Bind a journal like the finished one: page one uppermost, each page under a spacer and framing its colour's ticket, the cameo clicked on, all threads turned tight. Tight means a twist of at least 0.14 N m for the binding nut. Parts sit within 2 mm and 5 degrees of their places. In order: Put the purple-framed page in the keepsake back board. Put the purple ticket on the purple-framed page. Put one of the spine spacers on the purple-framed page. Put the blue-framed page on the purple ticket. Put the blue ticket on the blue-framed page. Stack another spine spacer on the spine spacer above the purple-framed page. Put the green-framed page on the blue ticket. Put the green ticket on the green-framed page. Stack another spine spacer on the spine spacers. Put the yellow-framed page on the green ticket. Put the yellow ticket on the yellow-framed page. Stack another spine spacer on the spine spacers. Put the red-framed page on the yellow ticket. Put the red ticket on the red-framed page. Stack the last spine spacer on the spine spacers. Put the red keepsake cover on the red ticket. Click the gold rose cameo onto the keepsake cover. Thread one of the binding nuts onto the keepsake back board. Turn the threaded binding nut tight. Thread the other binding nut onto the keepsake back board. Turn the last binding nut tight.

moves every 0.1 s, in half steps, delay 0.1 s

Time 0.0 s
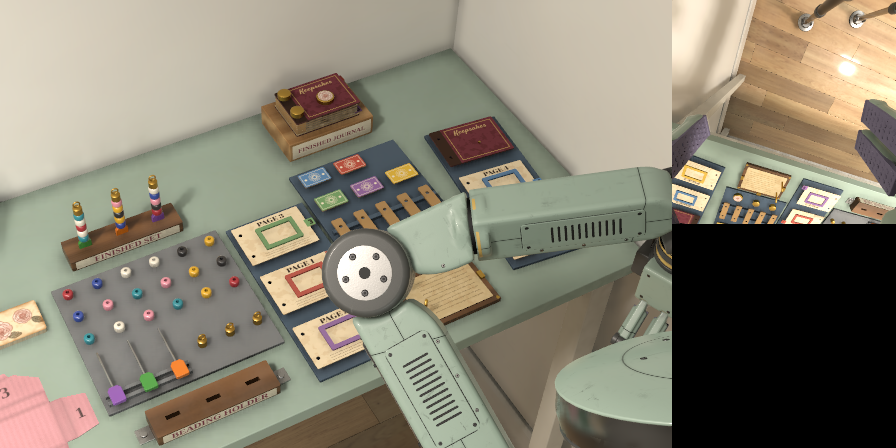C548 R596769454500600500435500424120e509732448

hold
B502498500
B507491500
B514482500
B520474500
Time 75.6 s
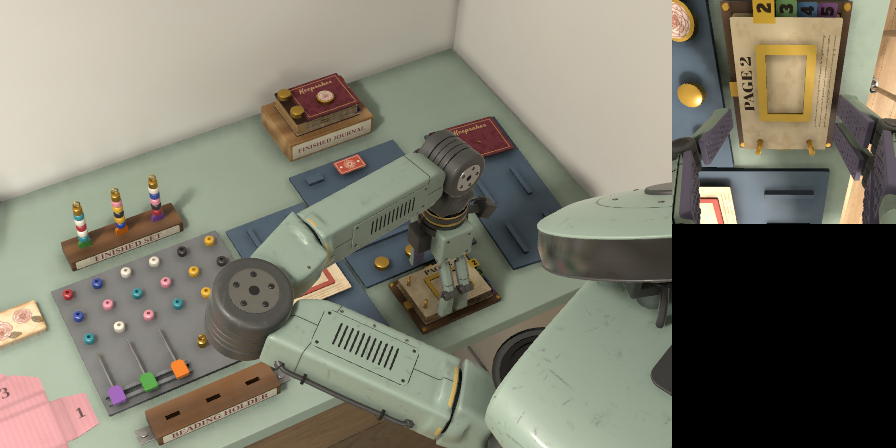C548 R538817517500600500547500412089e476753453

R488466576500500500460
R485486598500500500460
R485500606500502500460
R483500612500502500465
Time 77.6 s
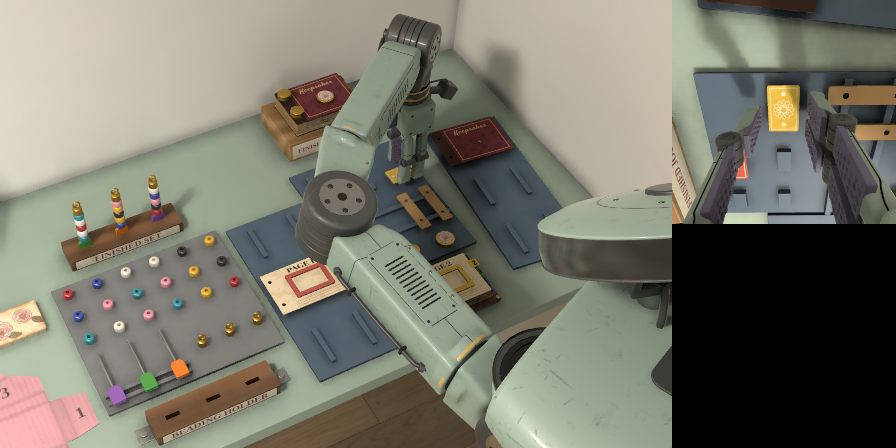C548 R529820579500600500547500412040e501761494

hold
R500504500
hold
R502500500500500500486
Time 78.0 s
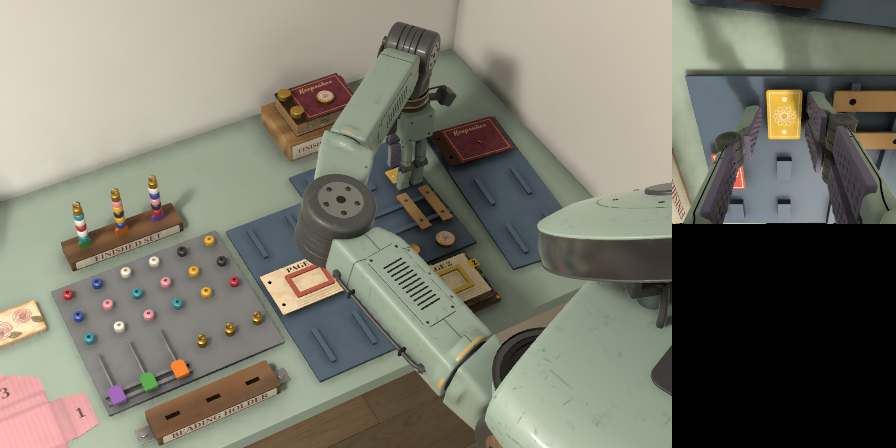C548 R529823580500600500547500412040e500763494

hold
hold
hold
hold
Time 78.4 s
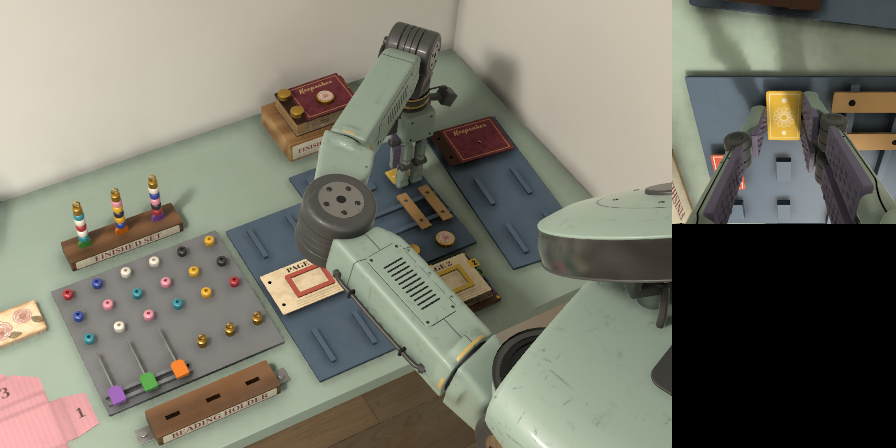C548 R529823580500600500547500412030e501763494

hold
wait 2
R500484500
R500466496
R504452478
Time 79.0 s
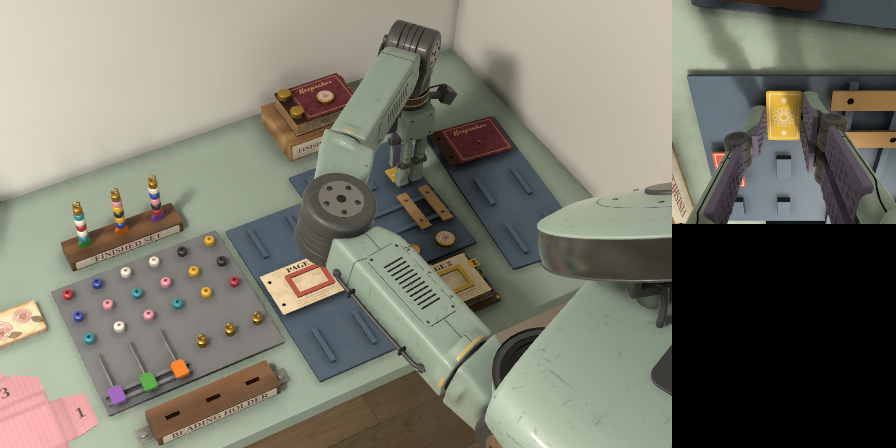C548 R529821579500600500547500412030e501762494

R510452456
R518468430
R525486410
R527500400
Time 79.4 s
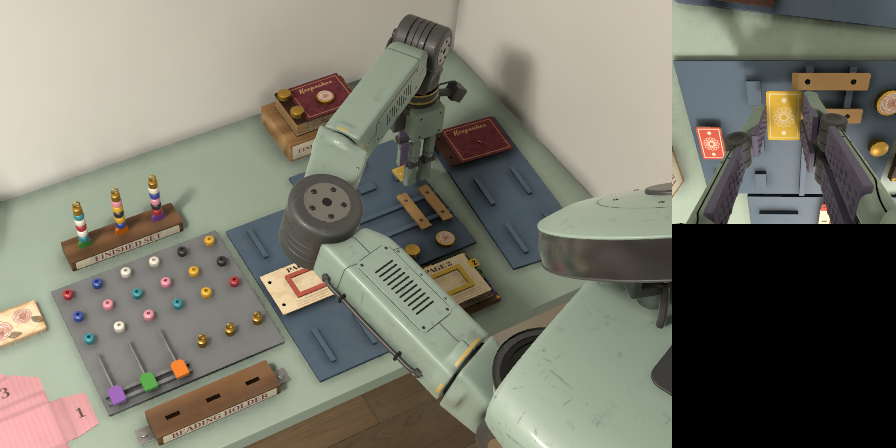C548 R533813566500600501547501412030e493756485

R527500396
R527500398
R529500396498500500500
R529502396
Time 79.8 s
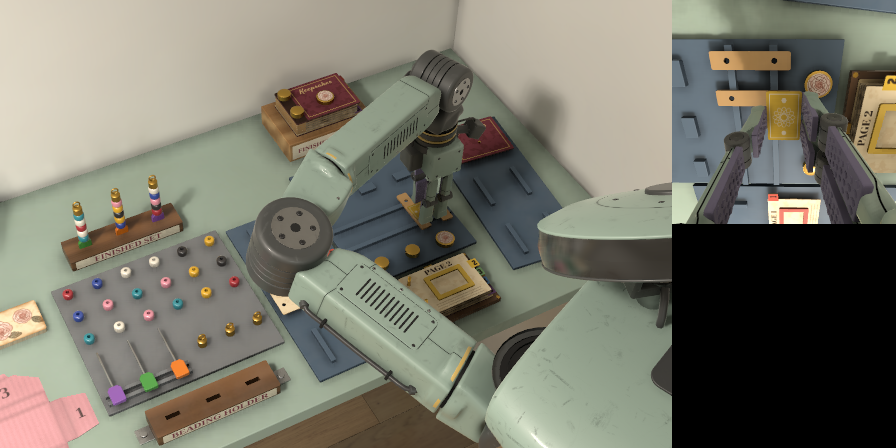C548 R537813548500600501547501412030e486753475

R527502400e472496446
R525506406e474502450
R522512414
R518514436
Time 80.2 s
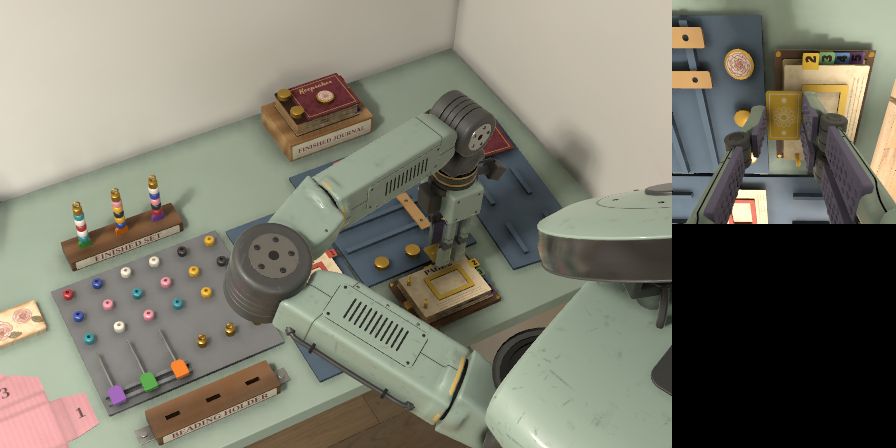C548 R543814525499600501547501412030e479752461

R512514458
R506508480
R502504494
hold
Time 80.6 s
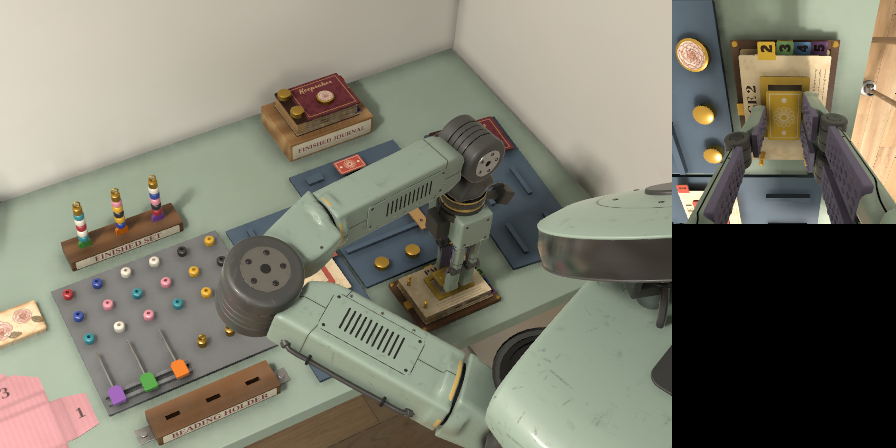C548 R545815520500600500547500412030e478752458

hold
R500506500
R500514500
R500516500
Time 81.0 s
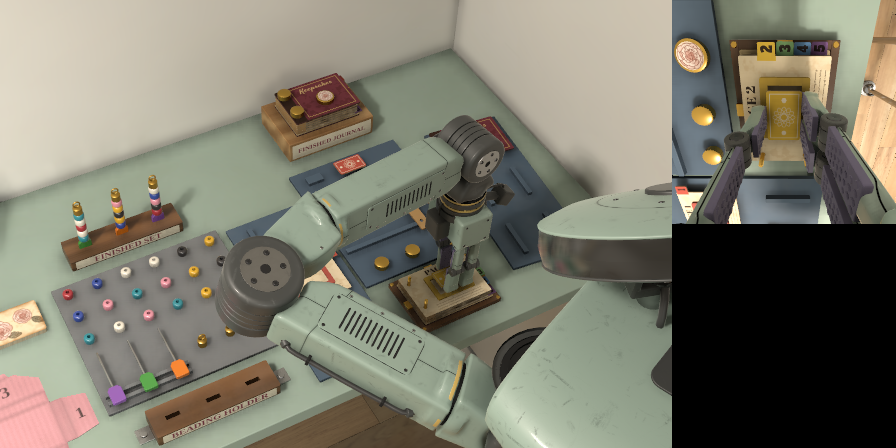C548 R545817520500600500547500412030e478753459

R500514500
hold
R500502500
hold
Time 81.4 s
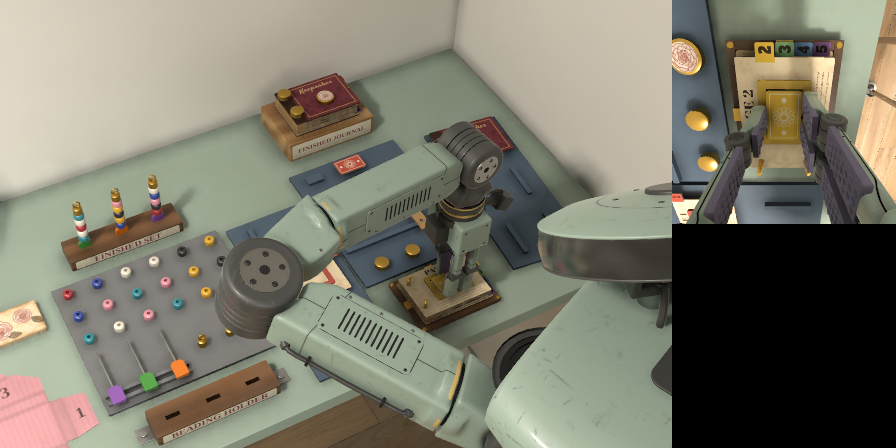C548 R545819520500600500547500412030e478754459

hold
R500500500500502500510
R500500500500502500507
hold
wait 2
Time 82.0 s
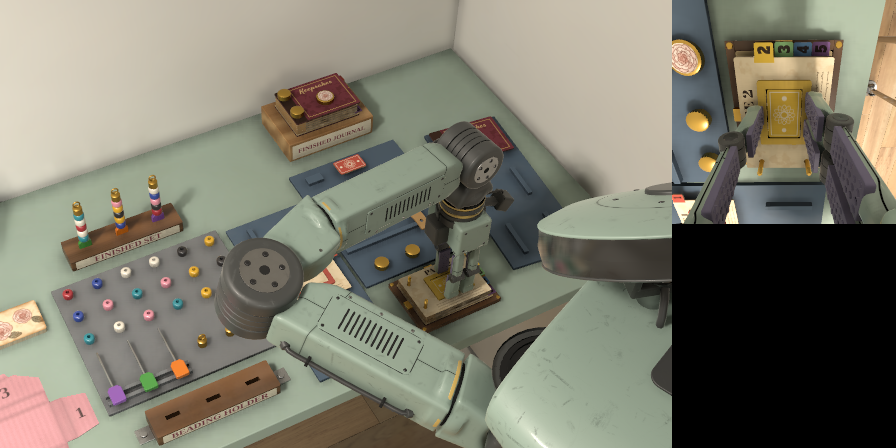C548 R545819520500600500546500411037e478754459

hold
R500484502500500500540
R498468508500500500540
R490460532500498500540
R482468558500500500540
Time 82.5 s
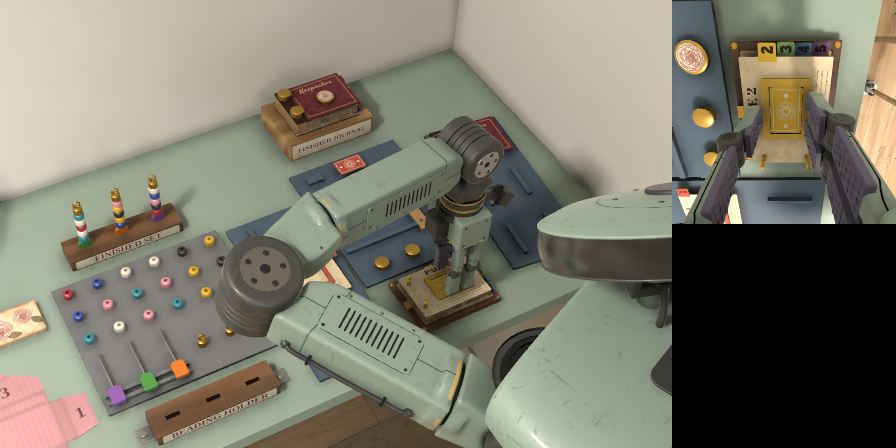C548 R544814521500600500547500412045e479752460

R474480582500500500539
R471494596
R469500602
R469504602
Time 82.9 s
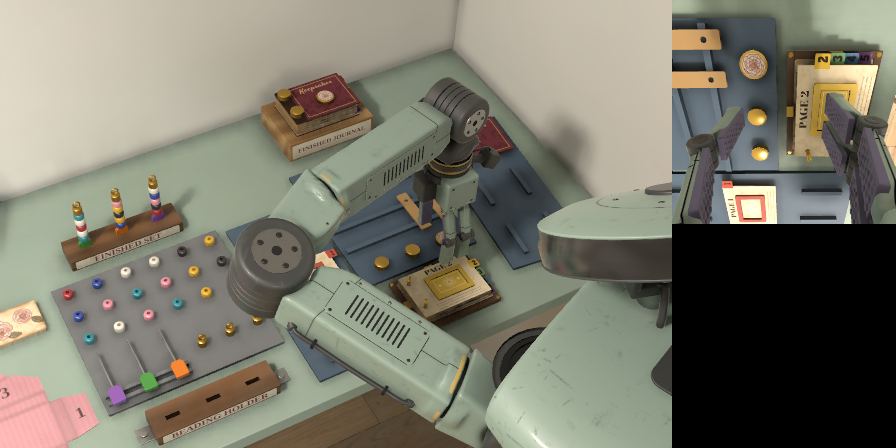C548 R540811536500600500547500412075e482752466

R471518590
R476532576
R484538554
R492532532
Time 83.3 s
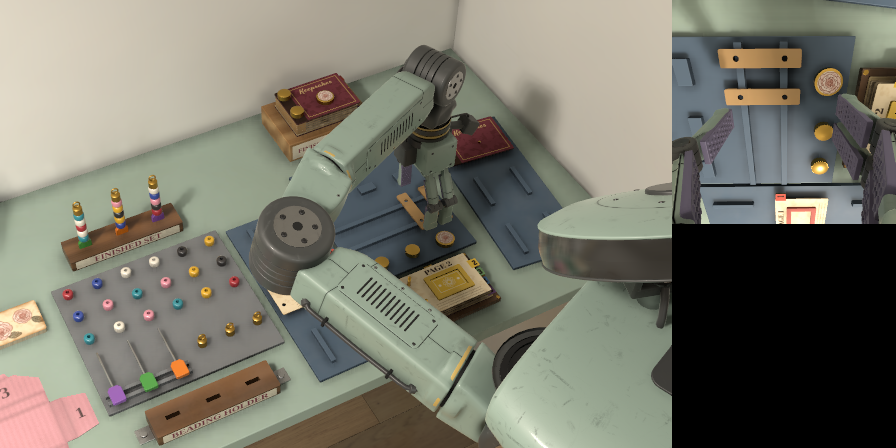C548 R534814555500600499547499412088e488755477

R496518512
R498506504
hold
hold
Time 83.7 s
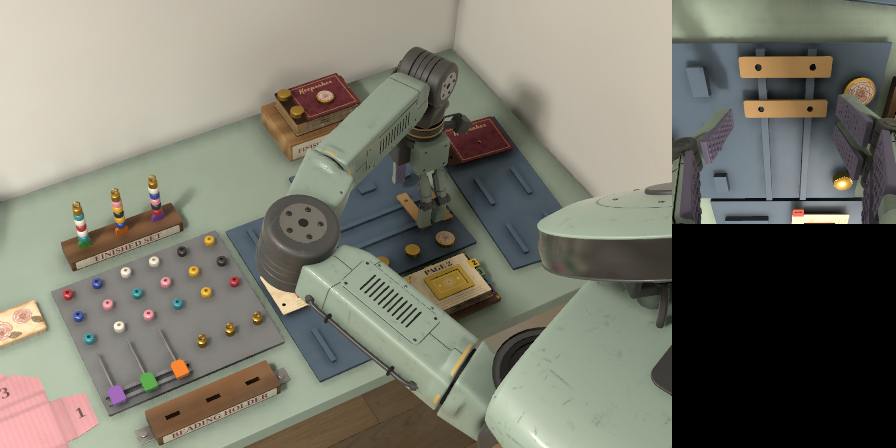C548 R533818559500600500547500412088e489758480

R500514498500498500500
R500528498
R500530500
R500520500
